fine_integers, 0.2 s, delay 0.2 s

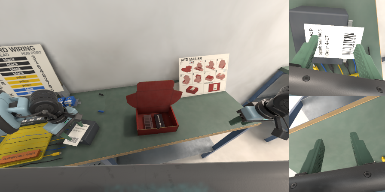R 336 -436 175, 20 1 -98, -1 100 1, 45. L 338 329 122, 0 0 -100, -93 36 -1, 62. Base. Head -1 45. Camera 103 -2 588, 71 -2 -71, -2 -100 0
33635,-43564,17527,-168,29360,133,4455,33788,32917,12190,-17786,25875,-77,6177,0,0,0,-224,7841

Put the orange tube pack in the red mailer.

33654,-43568,17654,-165,29338,115,4455,30632,44252,12318,-21910,22432,-17,6177,5,9,-1,-243,7840
